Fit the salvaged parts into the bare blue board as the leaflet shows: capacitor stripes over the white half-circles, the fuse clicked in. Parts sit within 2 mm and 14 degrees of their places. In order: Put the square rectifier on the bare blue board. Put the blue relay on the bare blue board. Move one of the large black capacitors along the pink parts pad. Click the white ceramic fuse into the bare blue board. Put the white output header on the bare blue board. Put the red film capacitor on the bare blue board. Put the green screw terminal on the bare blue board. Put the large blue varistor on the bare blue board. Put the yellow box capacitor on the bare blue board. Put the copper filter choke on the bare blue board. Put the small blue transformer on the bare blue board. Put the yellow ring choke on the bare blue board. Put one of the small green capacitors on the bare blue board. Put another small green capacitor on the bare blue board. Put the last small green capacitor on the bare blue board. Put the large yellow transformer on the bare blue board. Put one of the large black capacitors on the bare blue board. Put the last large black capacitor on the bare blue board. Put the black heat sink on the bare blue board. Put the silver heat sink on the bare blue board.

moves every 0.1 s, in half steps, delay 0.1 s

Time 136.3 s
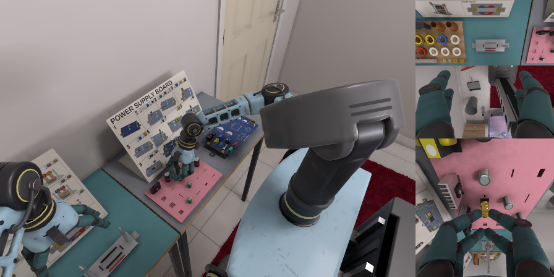C547 R475686375475591466580500440008t519489630i519513631m481506628r481494629e562623412 L433623291500600500561500579112t519566631i519434631m481434631r481566631e444593219

hold
hold
R503482500
R507464504
R522450520
R543450539
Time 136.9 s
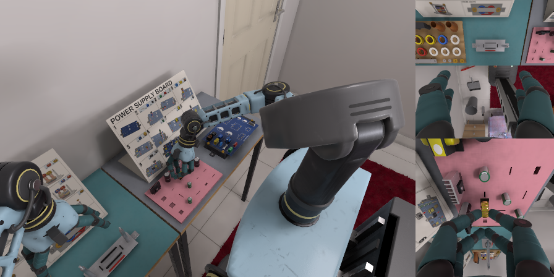C547 R475682375475591466580500440008t519489630i519513631m481506628r481494629e562622412 L433623291500600500561500579112t519566631i519434631m481434631r481566631e444593219

R568462562
R588478579
R599492591
R603500595
R603502595
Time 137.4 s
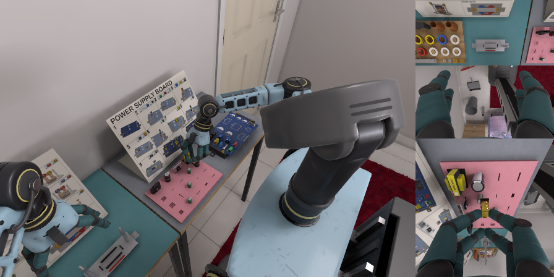C547 R490676389474590466580500440008t519489630i519513631m481506628r481494629e578618414 L433623291500600500561500579112t519566631i519434631m481434631r481566631e444594219

R605502596
R605502596500498497500
R605502596
R605502596
R605504596
